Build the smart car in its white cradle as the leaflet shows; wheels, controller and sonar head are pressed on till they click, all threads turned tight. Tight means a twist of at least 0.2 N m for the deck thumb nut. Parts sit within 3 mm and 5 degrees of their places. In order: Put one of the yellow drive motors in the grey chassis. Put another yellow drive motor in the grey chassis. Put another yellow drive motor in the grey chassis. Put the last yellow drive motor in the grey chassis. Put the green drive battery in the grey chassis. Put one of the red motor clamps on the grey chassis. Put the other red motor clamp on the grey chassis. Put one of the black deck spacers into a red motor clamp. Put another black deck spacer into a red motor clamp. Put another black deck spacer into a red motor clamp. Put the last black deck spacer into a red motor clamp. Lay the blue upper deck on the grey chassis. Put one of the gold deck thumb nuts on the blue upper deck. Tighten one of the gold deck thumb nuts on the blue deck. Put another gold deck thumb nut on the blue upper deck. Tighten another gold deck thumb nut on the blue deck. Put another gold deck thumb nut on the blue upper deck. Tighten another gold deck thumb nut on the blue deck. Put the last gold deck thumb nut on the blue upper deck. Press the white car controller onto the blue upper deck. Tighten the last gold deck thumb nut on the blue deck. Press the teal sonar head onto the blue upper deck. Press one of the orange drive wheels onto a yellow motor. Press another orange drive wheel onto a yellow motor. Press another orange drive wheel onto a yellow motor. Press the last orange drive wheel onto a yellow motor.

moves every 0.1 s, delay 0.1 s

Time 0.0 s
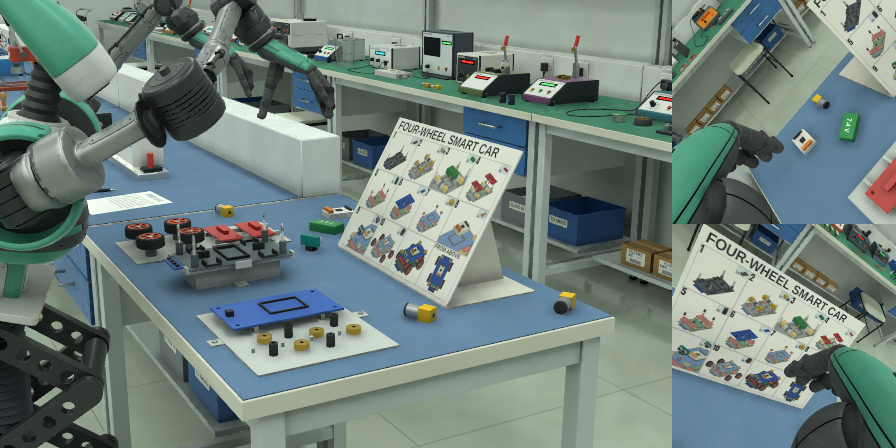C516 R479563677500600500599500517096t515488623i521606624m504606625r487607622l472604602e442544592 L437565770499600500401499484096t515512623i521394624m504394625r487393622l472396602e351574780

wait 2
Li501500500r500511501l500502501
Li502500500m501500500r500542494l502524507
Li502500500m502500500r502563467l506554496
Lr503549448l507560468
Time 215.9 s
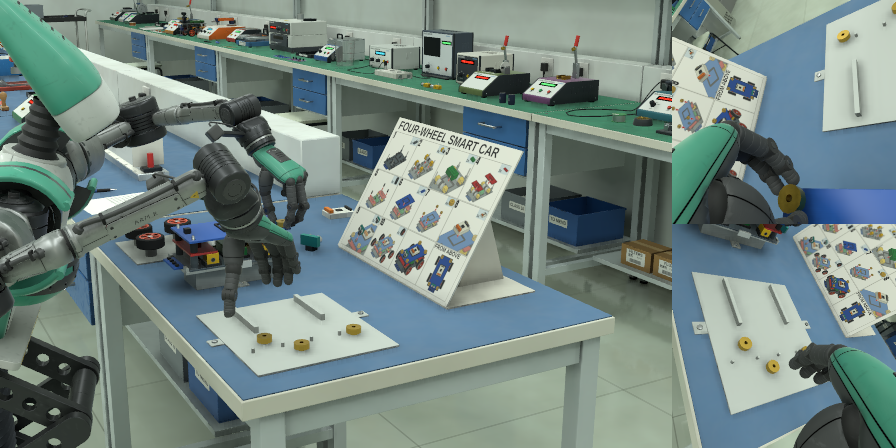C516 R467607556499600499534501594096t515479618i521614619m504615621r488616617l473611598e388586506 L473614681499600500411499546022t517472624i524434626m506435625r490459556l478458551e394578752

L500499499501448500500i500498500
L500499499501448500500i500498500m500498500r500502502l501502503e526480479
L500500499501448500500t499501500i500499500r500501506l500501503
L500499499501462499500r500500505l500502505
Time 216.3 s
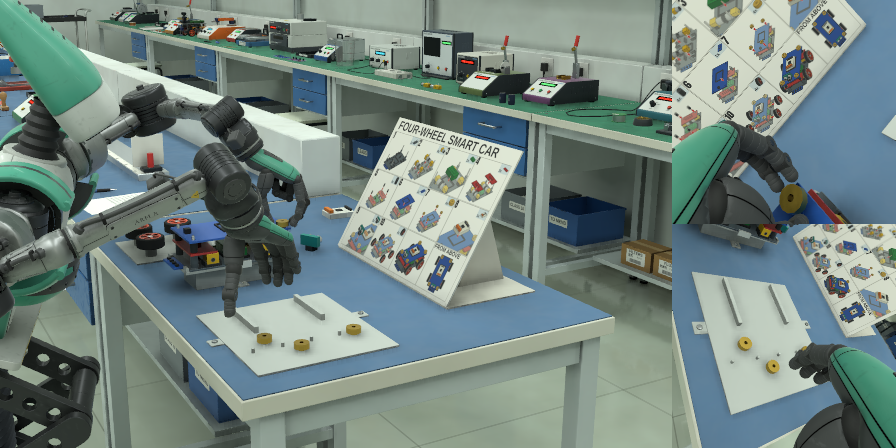C516 R467607556499600499534501594096t515479618i521614619m504615621r488616617l473611598e388586506 L473614681499600500403499476028t516474624i524431626m506431625r490460558l479459553e400571747

L500501499501481500500r500500503l500501503
L500500500r500499504l500500503
Ll501500502
Lr500500502
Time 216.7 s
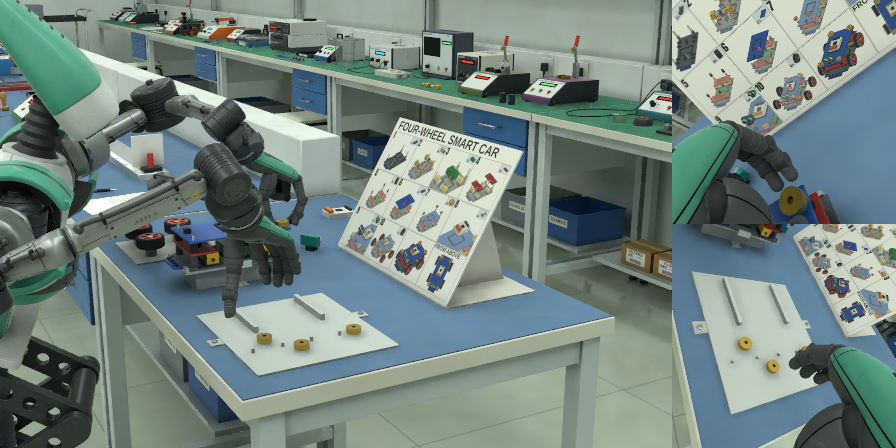C516 R467608556499600499534501594096t515479618i521614619m504615621r488616617l473611598e388585506 L473614681499600500412499452029t516475624i524431626m506431626r490460564l478460557e406568741

Lt499497501i499505500m500504500r500500502l501501502
L498501499501501497500t499496501i499506500m500505500
L498501499502501496500t500495500i500506500m500505500r500500501
L498501500t500494500i500506500m500506500
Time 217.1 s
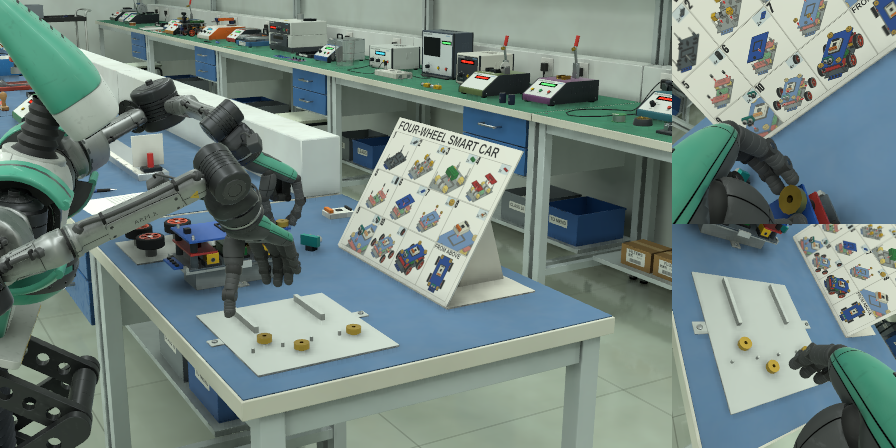C516 R467607556499600499534501594096t515479618i521614619m504615621r488616617l473611598e388585506 L472614680501600501412502453022t515472625i523435626m506435626r490460566l479461560e406568741

L499501500501500499500t500494500i500502500m500506500
Lt500498499i500504499m500502499
L499502500500503500500t501487496i499509497m500506497r500500498l500500499
L500502501500511500500t502477491i498514495m500511494r500500497l500500497e491503508
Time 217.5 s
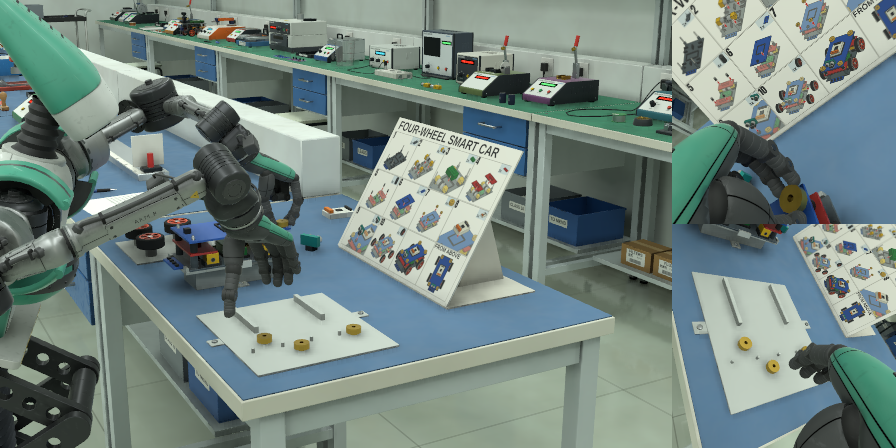C516 R467607556499600499534501594096t515479618i521614619m504615621r488616617l473611598e388585506 L472614680503600502412504453018t515470625i524436626m506437626r490460566l479461560e406568741

L500501501500519500500t503471488i497517494m499514493r500500497l501500497
L500501501500524500500r500500497
L500501500500523500500t502473489m499511495r500500497l501499497
L500500500500514499500t501473489r500500497
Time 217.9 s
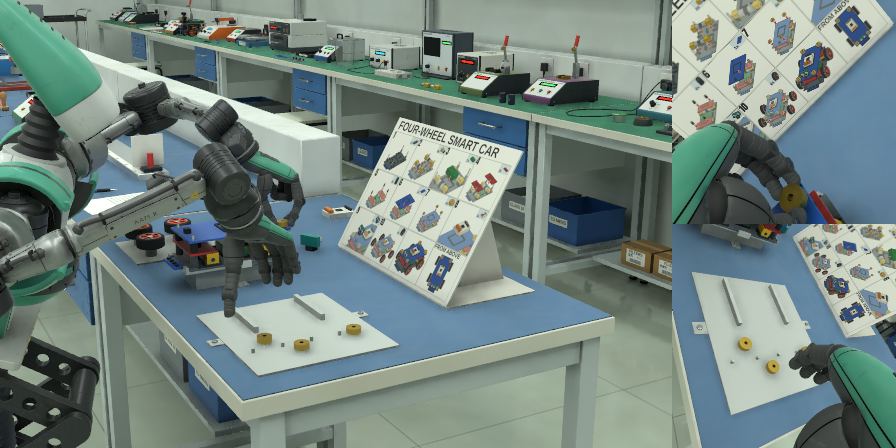C516 R467607556499600499534501594096t515479618i521614619m504615621r488616617l473611598e388586506 L472614681503600501403503477014t517468624i524437626m505440624r490460562l479461556e401570746

Li497518493r500500497l500500498
L500500500500501500500r500499497l500500498
hold
hold
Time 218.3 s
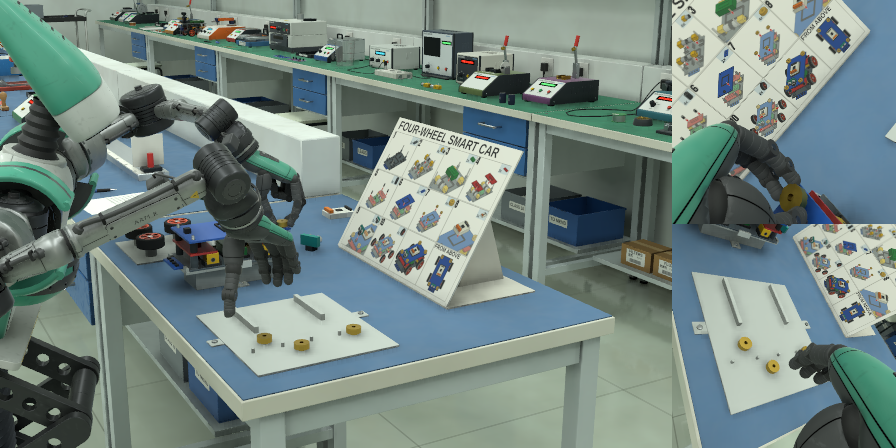C516 R467607556499600499534501594096t515479618i521614619m504615621r488616617l473611598e388586506 L472614681504600501401504485014t517468624i525437626m505440624r490459559l479460553e399572748

Lt499473489r499499498l500499499
hold
L500501500
L500502500r500499499l500499499
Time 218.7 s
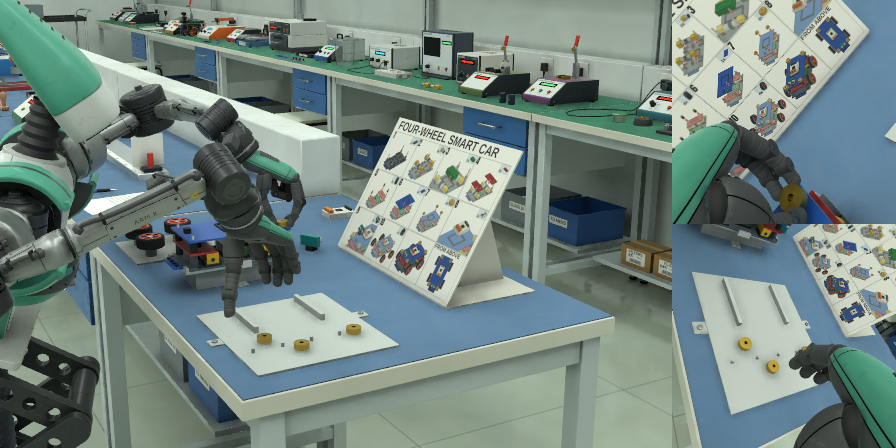C516 R467607556499600499534501594096t515479618i521614619m504615621r488616617l473611598e388586506 L472614681504600501401504485014t517468624i525437626m505440624r490459557l479459552e399572748

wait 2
Lt500468486i496520492m500512494r500499500
L500502500500503500500t502457476i495527488m500518490
L500502500500510500500t503456475m500519490e494502505
L500502500500519500500t503455474i496529487m500520490
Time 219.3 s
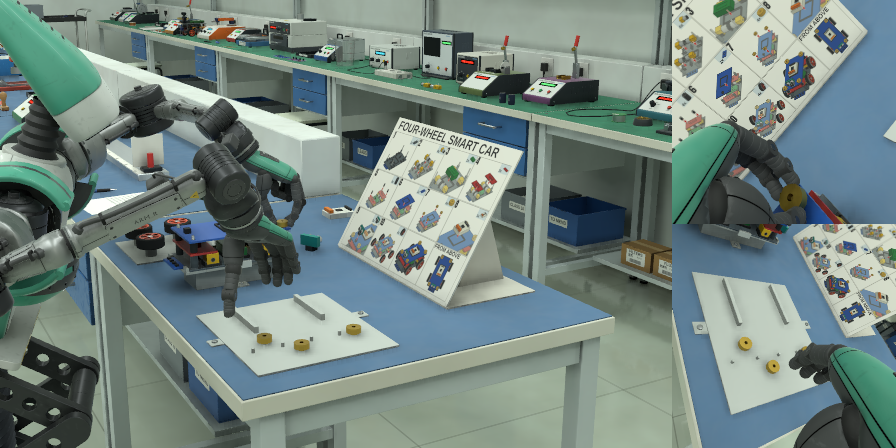C516 R467607556499600499534501594096t515479618i521614619m504615621r488616617l473611598e388586506 L472614681504600501401504488014t516467624i523437626m506440624r490457556l478458551e399572748

L501501500500524500500
L501501501500524500500
L501501502500516499500
Lt502457475m505519489r500500499
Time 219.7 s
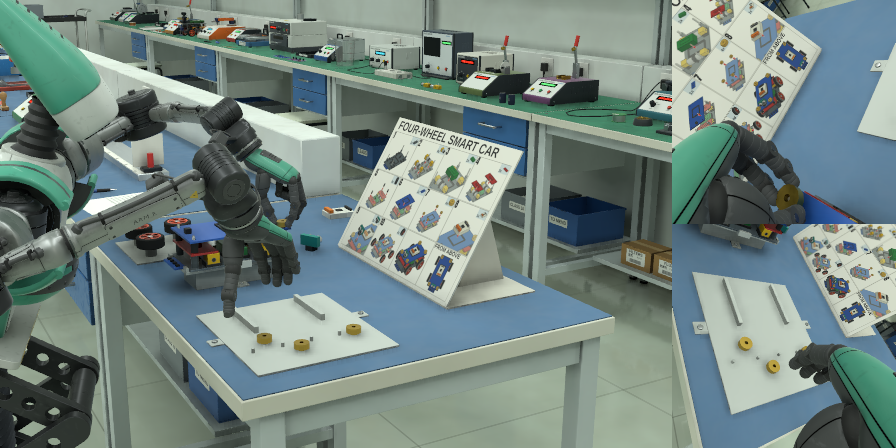C516 R467607556499600499534501594096t515479618i521614619m504615621r488616617l473611598e388585506 L472614680503600499402503518010t517466624i523438626m500443624r490457556l478458551e394575751

hold
hold
Lt499457474i496529486
L501501500500505500500
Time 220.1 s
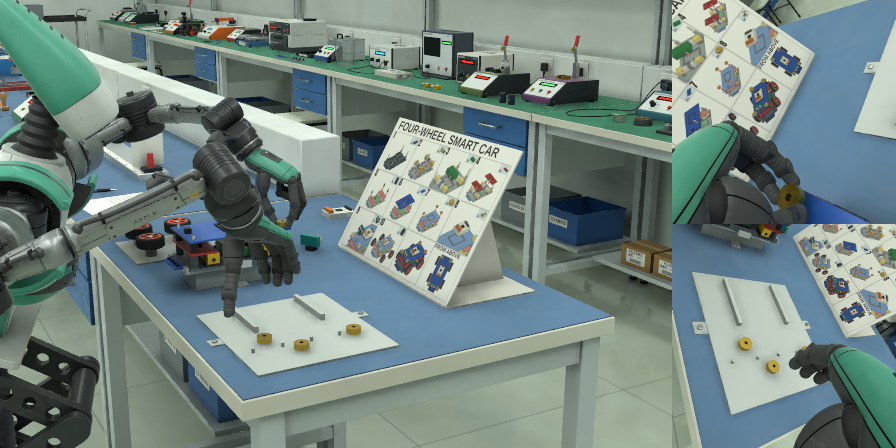C516 R467607556499600499534501594096t515479618i521614619m504615621r488616617l473611598e388585506 L472614681504600499402504520011t518466624i523437626m502443624r490457556l478458551e393575752

L501501500500514500500e495502503
L501501500500522500500t498457475
L501501501500525500500
L501501500500521500500
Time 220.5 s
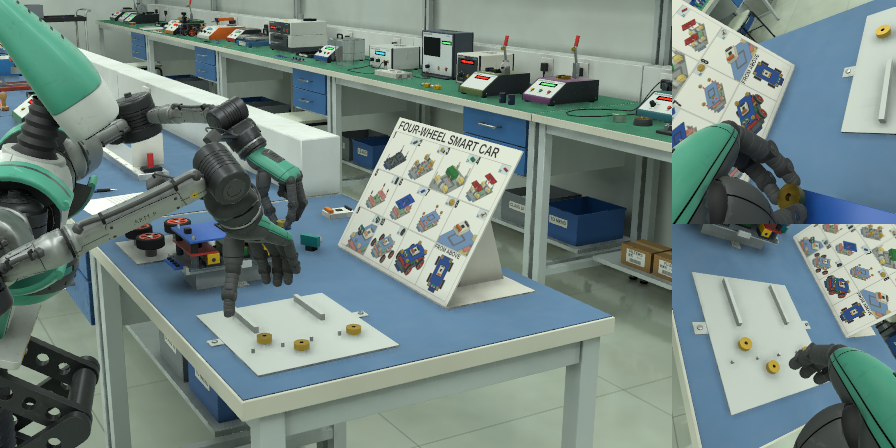C516 R467607556499600499534501594096t515479618i521614619m504615621r488616617l473611598e388586506 L473614681504600498408504539011t518466624i524438626m502442624r490457556l478458551e392576753

L501501500t497457474
L501501500500504500500
hold
Lt496457475
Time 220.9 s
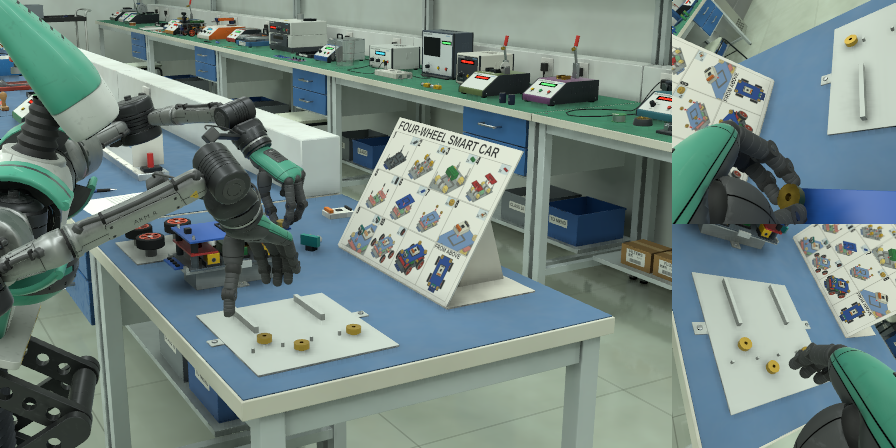C516 R467607556499600499534501594096t515479618i521614619m504615621r488616617l473611598e388586506 L473614681503600498415504552011t518466624i524438626m502442624r490457556l478458551e391578753

L501501500500502500500
L501501500500510500500
L501501500500519500500
L501501500500525500500t495457475e504504499
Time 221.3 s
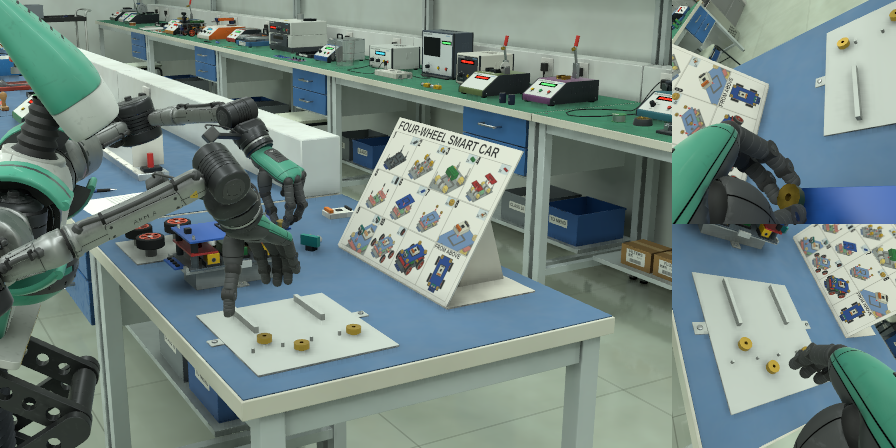C516 R467607556499600499534501594096t515479618i521614619m504615621r488616617l473611598e388585506 L473614681503600498419504559011t518466624i524438626m502442624r490457556l478458551e391578753

L501501500499524499500
L501501500499516499500
L501501499500508500500
L501501499
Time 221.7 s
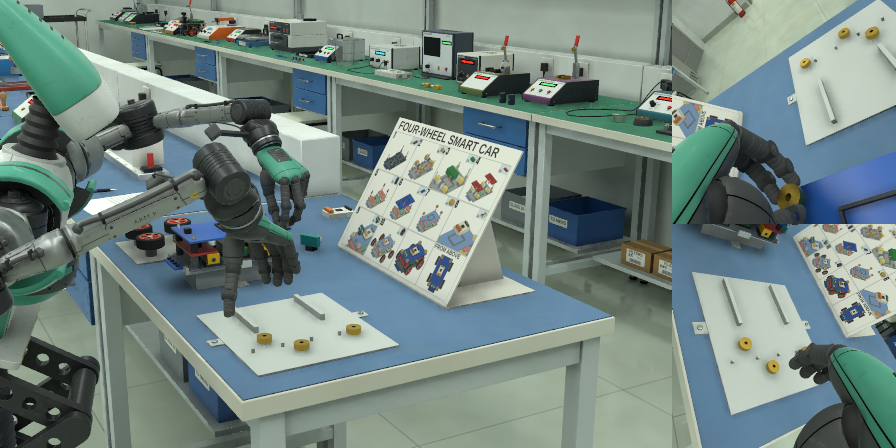C516 R467607556499600499534501594096t515479618i521614619m504615621r488616617l473611598e388586506 L473614681503600496437505577011t518466624i524438626m502442624r490457556l478458551e393580753

hold
hold
L501501500500510500500
L501501500500520500500
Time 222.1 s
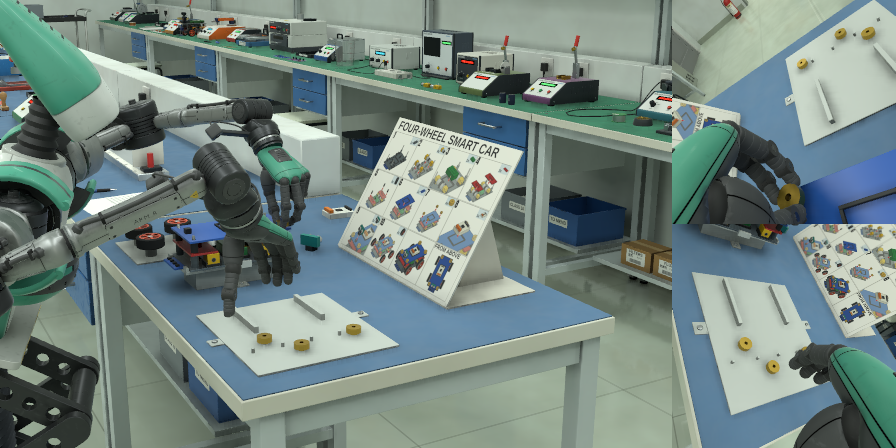C516 R467607556499600499534501594096t515479618i521614619m504615621r488616617l473611598e388586506 L473614681502600496438504578011t518466624i524438626m502442624r490457556l478458551e393580753

L501501499500526500500
L501501499499525499500
L501501499499517499500
hold
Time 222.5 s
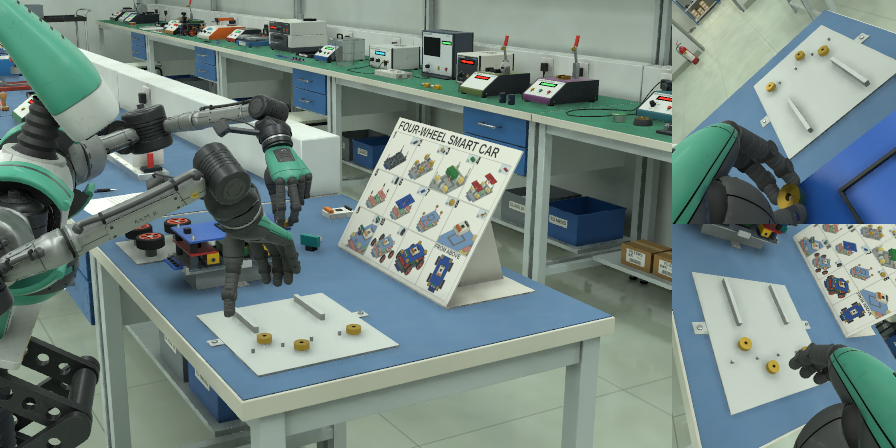C516 R467607556499600499534501594096t515479618i521614619m504615621r488616617l473611598e388586506 L473614681501600495465505594011t518466624i524437626m502443624r490457556l478458551e398582751

hold
hold
L501501499500515500500e511498493
L501501499500528500500
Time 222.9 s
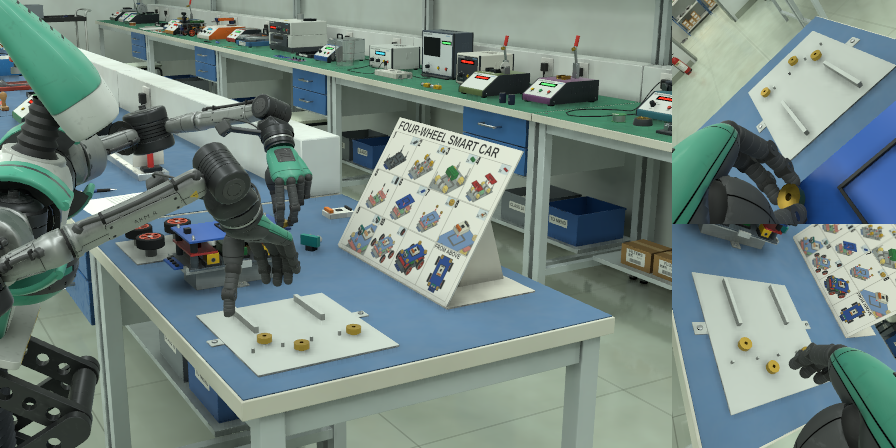C516 R467607556499600499534501594096t515479618i521614619m504615621r488616617l473611598e388586506 L473614681501600495468505595011t518466624i524437626m502443624r490457556l478458551e399583750

L501501499500524500500
Li495530485
hold
L499501499500502500500
